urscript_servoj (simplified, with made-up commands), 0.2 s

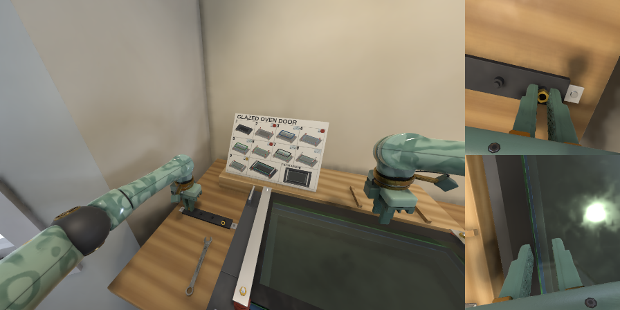R joints 137 60 -133 102 124 -102 173, 493 -419 168, -2 -25 -97, -97 25 -5, 24. L joints 81 15 -68 48 98 -107 -136, 649 180 21, 0 0 -100, 33 94 0, 13. Torso joints 245. Base. Head 0 30. Camera 198 0 534, 87 0 -50, 0 -100 0
right: servoj([2.3908, 1.0465, -2.3249, 1.7883, 2.1723, -1.7751, 3.0119])
right: rq_move(200)
left: servoj([1.4128, 0.2683, -1.1909, 0.8418, 1.7163, -1.8606, -2.3709])
left: rq_move(226)
set_torso([0.245])
set_base([0.000, 0.000, 0.0000])
set_head([0.0017, 0.5235])

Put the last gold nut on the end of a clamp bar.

right: servoj([2.3776, 0.9158, -2.3280, 1.8478, 2.1562, -1.7264, 3.0102])
left: servoj([1.4129, 0.2638, -1.1908, 0.8324, 1.7155, -1.8595, -2.3759])
left: rq_move(232)
set_base([0.000, 0.000, -0.0002])
